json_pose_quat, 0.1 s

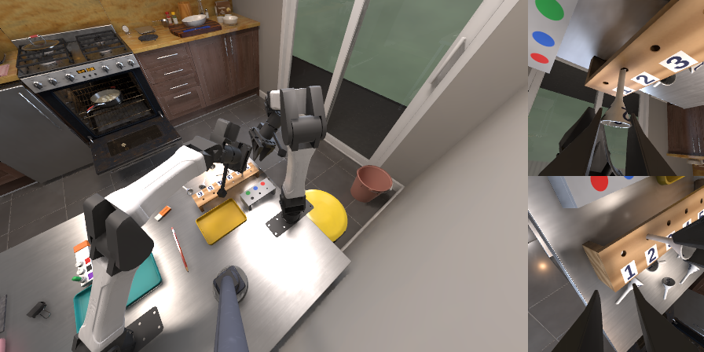R 307 -332 89, 18 55 -82, 10 82 57, 34. L 296 -242 105, 27 -61 -74, 92 40 1, 28. Camera -102 -45 637, 47 -37 -80, -61 -79 0
{"right": {"position": [0.307, -0.332, 0.089], "rotation": [0.072, 0.074, 0.951, 0.293], "gripper": 0.034}, "left": {"position": [0.296, -0.242, 0.105], "rotation": [0.304, 0.514, 0.778, -0.194], "gripper": 0.028}}

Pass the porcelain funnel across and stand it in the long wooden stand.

{"right": {"gripper": 0.033}, "left": {"position": [0.297, -0.241, 0.104], "rotation": [0.305, 0.514, 0.778, -0.192], "gripper": 0.025}}
